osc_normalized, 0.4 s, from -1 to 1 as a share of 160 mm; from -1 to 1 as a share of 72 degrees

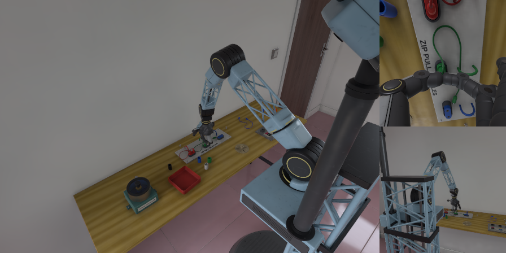R 726 -63 55, 7 -2 -100, 98 -18 7, 0, tips 0 -11 155, 30 106 171, 0 7 158, -30 106 171. Base. Camera -171 717 1051, 65 -48 -59, -62 -79 -5

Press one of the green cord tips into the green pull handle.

[0.004, -0.002, 0.039, 0.000, 0.000, 0.000, 0.99, 0.000, 0.000, 0.000, 0.000, -0.039, 0.015, 0.000, 0.000, 0.000, 0.000, -0.025, 0.015, 0.000, 0.000, 0.000]
